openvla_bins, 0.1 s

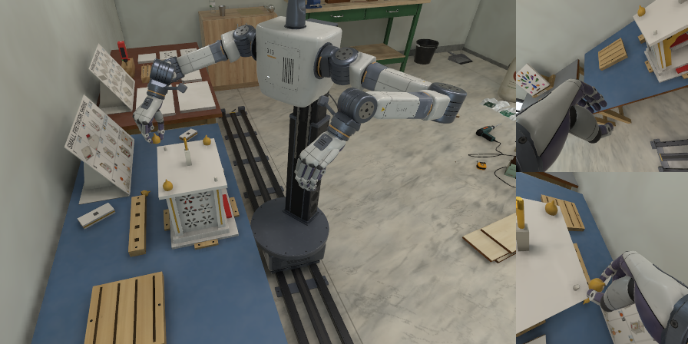R -356 -117 1130, 2 79 61, -55 52 -66, 10, tips 26 29 124, 15 64 124, 7 45 63, -10 43 56, -22 41 51. L 142 18 879, 2 78 62, 87 -33 38, 32, tips 15 -23 124, 21 -70 126, 4 -70 125, -13 -70 121, -27 -73 109. Base. Camera 895, -1 -78 -63

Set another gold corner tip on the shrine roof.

134 132 129 128 130 129 0 127 128 128 128 129 129 128 128 128 128 128 128 128 128 128 128 128 128 128 128 128 85 128 128 128 128 128 128 128 128 128 128 128 128 128 128 128 128 128 128
